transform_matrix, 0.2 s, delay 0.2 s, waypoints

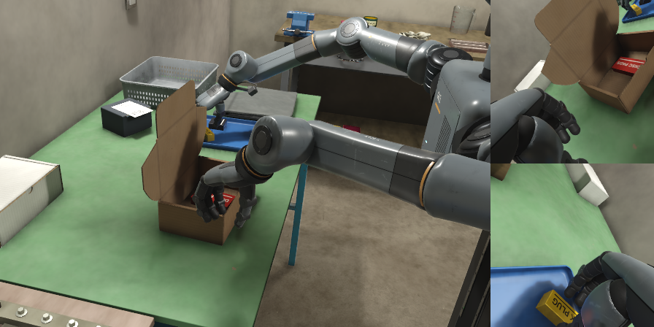R 720 -389 904, 11 -14 -98, 77 64 0, 33, tips 17 22 124, 26 71 125, 6 71 124, -15 72 121. L 516 260 1041, 1 0 -100, -88 47 -1, 31, tips 17 -23 123, 26 -70 124, 6 -70 125, -15 -70 121. Base. Camera 380 963 1548, 14 -86 -49, -98 -18 5
right matrix: -0.633 0.766 0.111 0.720 0.754 0.643 -0.137 -0.389 -0.176 -0.003 -0.984 0.904; gripper: 0.033; thumb: 0.017 0.022 0.124; index: 0.026 0.071 0.125; middle: 0.006 0.071 0.124; ring: -0.015 0.072 0.121
left matrix: -0.472 -0.881 0.008 0.516 -0.881 0.472 0.001 0.260 -0.005 -0.006 -1.000 1.041; gripper: 0.031; thumb: 0.017 -0.023 0.123; index: 0.026 -0.070 0.124; middle: 0.006 -0.070 0.125; ring: -0.015 -0.070 0.121
base: 0.000 0.000 0.000

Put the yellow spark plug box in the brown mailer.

right matrix: -0.633 0.766 0.111 0.720 0.754 0.643 -0.134 -0.390 -0.174 -0.001 -0.985 0.883; gripper: 0.032; index: 0.026 0.072 0.125
left matrix: -0.472 -0.881 0.008 0.517 -0.881 0.472 0.002 0.259 -0.006 -0.006 -1.000 1.041; index: 0.025 -0.070 0.124; middle: 0.006 -0.071 0.124
